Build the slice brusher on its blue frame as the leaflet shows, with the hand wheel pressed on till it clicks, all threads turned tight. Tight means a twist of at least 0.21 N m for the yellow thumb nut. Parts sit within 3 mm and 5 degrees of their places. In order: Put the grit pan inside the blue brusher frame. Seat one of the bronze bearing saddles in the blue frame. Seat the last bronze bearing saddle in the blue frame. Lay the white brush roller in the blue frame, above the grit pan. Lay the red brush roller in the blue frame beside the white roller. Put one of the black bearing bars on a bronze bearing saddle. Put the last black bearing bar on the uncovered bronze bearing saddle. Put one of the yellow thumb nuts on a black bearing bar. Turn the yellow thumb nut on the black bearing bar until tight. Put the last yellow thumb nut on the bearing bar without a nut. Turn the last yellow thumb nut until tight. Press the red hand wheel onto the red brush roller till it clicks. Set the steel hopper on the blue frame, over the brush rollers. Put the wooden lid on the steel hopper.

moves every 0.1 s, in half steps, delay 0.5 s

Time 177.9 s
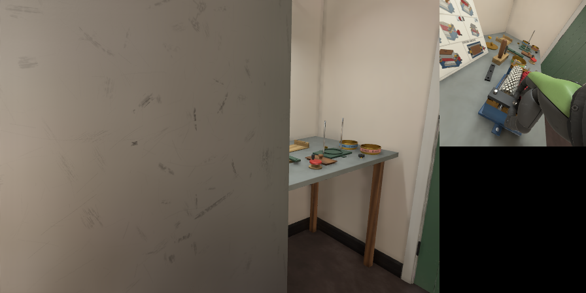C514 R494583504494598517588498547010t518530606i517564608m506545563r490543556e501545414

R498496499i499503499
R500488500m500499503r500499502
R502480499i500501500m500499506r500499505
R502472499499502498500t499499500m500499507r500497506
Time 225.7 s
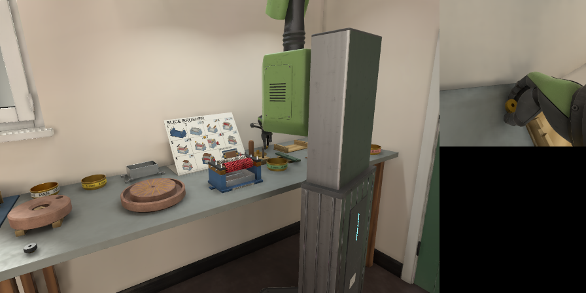C514 R573602650502600499532500595031t515524625i523570625m506570625r490540566e586545557

Rt502524492i498489496m500490495
Rr500500497
Rr500500497
Rr500500497
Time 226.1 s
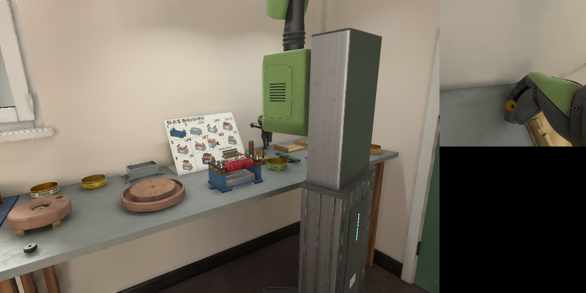C514 R573602650502600499532500595025t515526625i524566626m506566626r490540566e586545557

Rr500500497
hold
R498496501i499489497r500501497
R498484501
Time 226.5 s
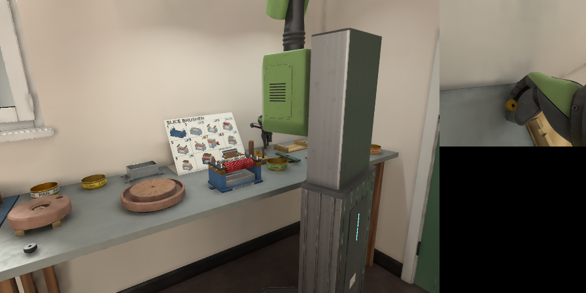C514 R573602650502600499532500595022t515529624i523566625m506567625r490540563e586545557

R498468501502502499500
R501446502501502498500r500501498
R501430502501502496500
R499412498501502496500
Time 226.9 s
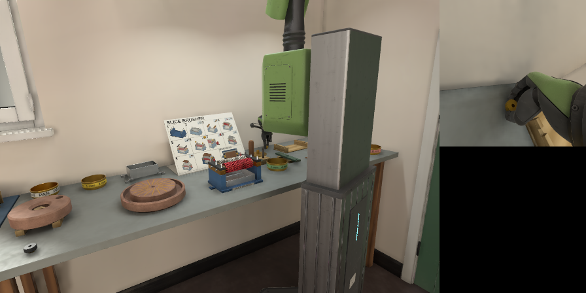C514 R573602650502600499532500595022t515529624i523565625m506567625r490541559e586545557

R501412487501504496500
R505432457502506493500
R509462427504506491500
R509492411503504489500
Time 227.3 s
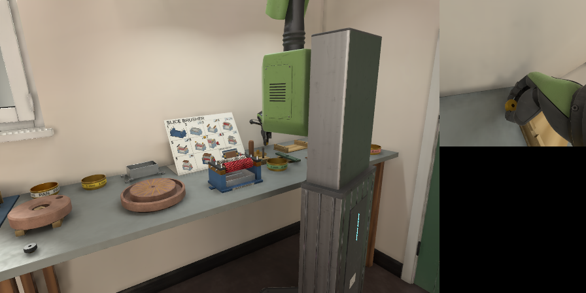C514 R573595651503600500533499595022t515529624i524565625m506567625r490542557e587545557

R507508411502502491500
R504514422500502494500
R500512440
R499508465499500498500
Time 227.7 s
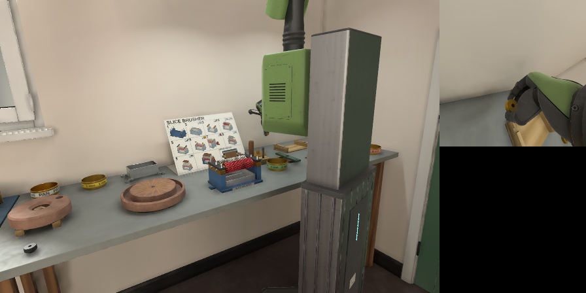C514 R573579645507600502536496593022t515529624i524565625m506567625r490542556e592545556

hold
hold
Rt503521493m499489496r500501500
hold
